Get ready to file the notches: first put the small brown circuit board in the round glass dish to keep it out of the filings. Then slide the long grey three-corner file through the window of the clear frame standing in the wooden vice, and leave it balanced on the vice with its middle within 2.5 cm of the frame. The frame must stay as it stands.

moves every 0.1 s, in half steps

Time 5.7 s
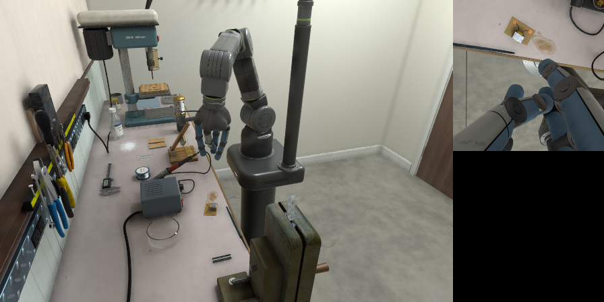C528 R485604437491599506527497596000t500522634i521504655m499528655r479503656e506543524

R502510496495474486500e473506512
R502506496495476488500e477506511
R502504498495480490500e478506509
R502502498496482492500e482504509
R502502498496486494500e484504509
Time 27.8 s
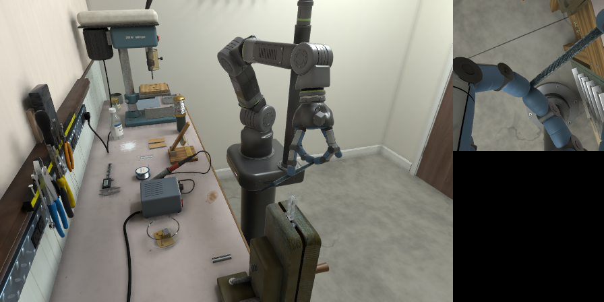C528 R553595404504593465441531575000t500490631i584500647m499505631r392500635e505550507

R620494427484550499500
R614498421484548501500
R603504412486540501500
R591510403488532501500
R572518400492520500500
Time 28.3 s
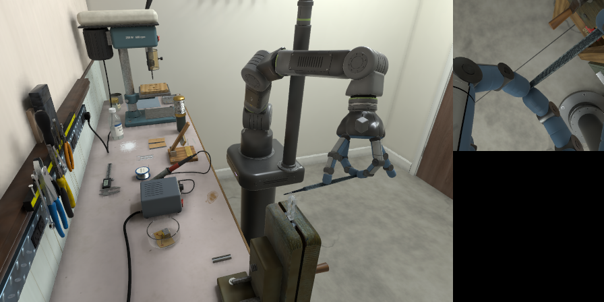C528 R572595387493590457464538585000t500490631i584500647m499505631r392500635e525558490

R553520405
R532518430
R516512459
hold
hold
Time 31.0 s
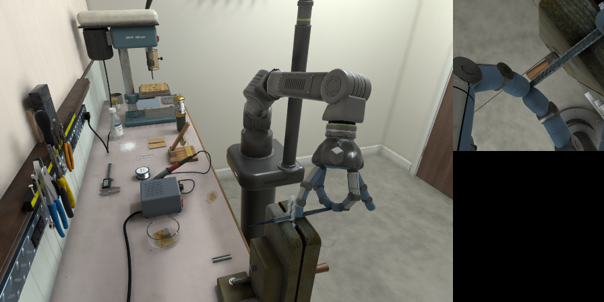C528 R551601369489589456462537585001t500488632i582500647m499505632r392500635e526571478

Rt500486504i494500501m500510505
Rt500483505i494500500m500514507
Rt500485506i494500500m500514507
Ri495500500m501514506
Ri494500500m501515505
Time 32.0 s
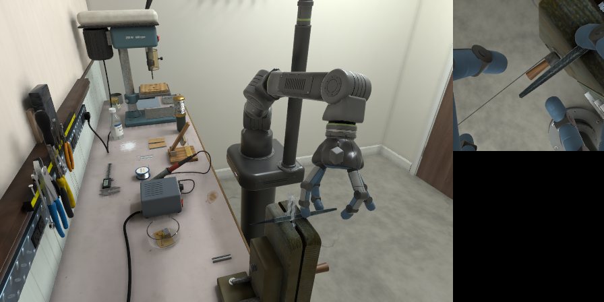C528 R551601369489589456462537585058t500463640i564500647m500537645r392500635e526571478

Rt500494504
Rt500494504
R500496500
R506476504
R512450507498500500500
R521432521t500498501m500500501
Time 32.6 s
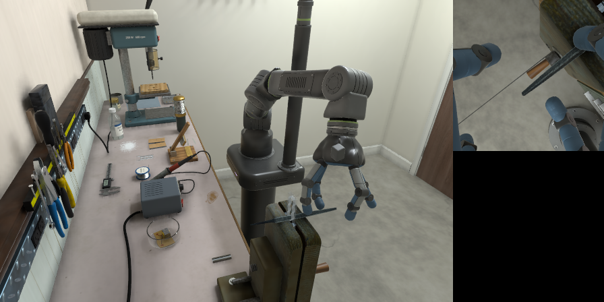C528 R552599369489589456462537584066t500456646i563500647m500538645r392500635e528571478

R526424539500500500500
R534426566
R537430590t500499500
R538438600
R533448594
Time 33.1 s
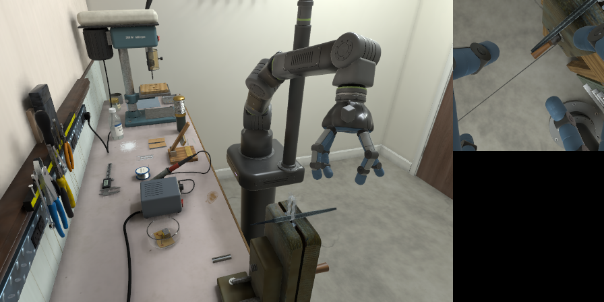C528 R558585381490589455461538584068t500453646i563500647m500538646r392500635e527562486

R524464567
hold
hold
hold
hold
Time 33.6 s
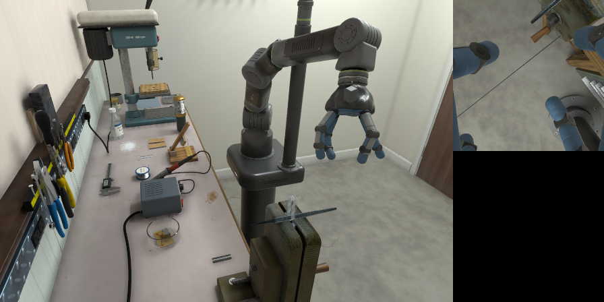C528 R561580389489589456462537584068t500453646i563500647m500538646r392500635e525557491

hold
hold
hold
hold
hold
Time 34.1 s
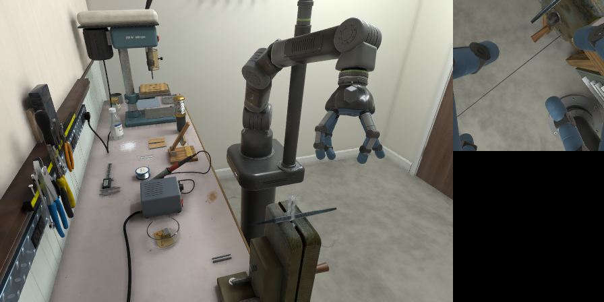C528 R561580389489589456462537584068t500453646i563500647m500538646r392500635e525557491

hold
hold
hold
hold
hold
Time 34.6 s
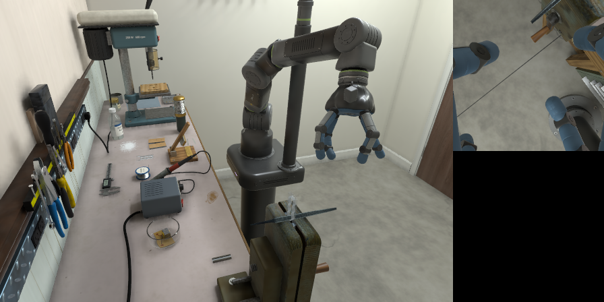C528 R561580389489589456462537584068t500453646i563500647m500538646r392500635e525557491

done
